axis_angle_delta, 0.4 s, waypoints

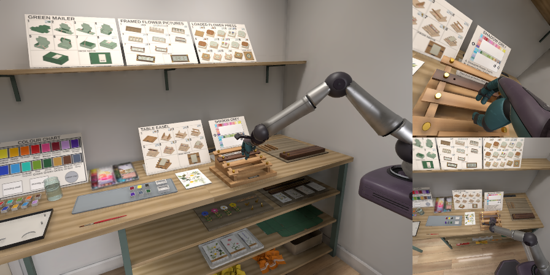R 631 351 139, 28 0 -96, 90 -33 27, 24, tips 15 27 125, 24 66 125, 6 66 125, -10 40 66, -22 39 59. Base. Camera -350 997 580, 88 -38 -27, -40 -91 -4

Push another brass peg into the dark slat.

position: 5.7 -16.5 0.8; rotation: -0.01 1.00 -0.02 7.1; gripper: 2.4; thumb: 0.0 0.0 0.0; index: 0.0 0.0 0.0; middle: 0.0 0.0 0.0; ring: 0.0 0.0 0.0; little: 0.0 0.0 0.0
base: 0.0 0.0 0.0
